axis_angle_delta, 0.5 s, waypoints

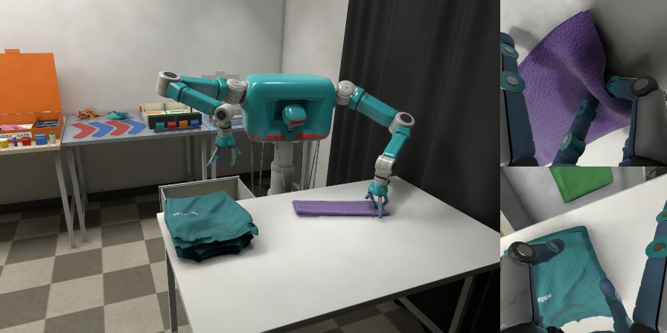R 307 -338 1020, 0 1 -100, 79 61 0, 60, tips 0 -36 123, 95 0 110, 0 37 123, -93 0 111. L 409 326 814, -2 -9 -100, 11 99 -9, 5, tips 0 33 122, 88 0 115, 0 14 118, -88 0 115. Base. Camera 1773 -472 1615, -91 15 -39, 15 99 3

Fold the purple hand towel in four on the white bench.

right position: 0.0 0.1 0.0; gripper: 6.0; thumb: 0.0 0.0 0.0; index: 0.3 0.0 -0.2; middle: 0.0 0.0 0.0; ring: -0.3 0.0 -0.3
left position: 0.0 0.1 -0.2; rotation: -0.44 0.83 0.34 0.2; gripper: 2.5; thumb: 0.0 -1.4 0.1; index: 0.8 0.0 -0.7; middle: 0.0 -3.7 0.4; ring: -0.5 0.0 -0.4
base: 0.0 0.0 0.0
